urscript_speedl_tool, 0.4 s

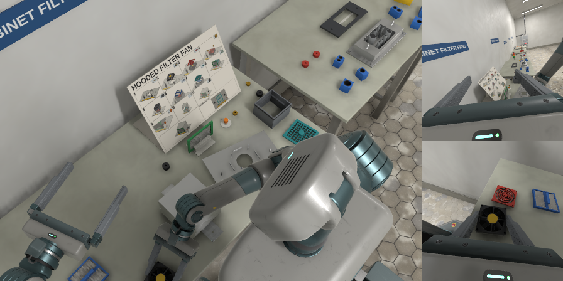R -165 1246 274, -38 71 -60, -84 0 54, 79. L -267 794 388, 38 7 92, 92 9 -39, 128. Camera 1273, -1 85 53, 100 1 0

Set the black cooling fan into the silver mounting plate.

speedl(in_tool([0.044, 0.023, -0.084, -0.01, 0.00, 0.02]), a=5) # right
rq_move(118) # right
speedl(in_tool([0.000, 0.000, 0.000, 0.00, 0.00, 0.00]), a=5) # left
rq_move(0) # left
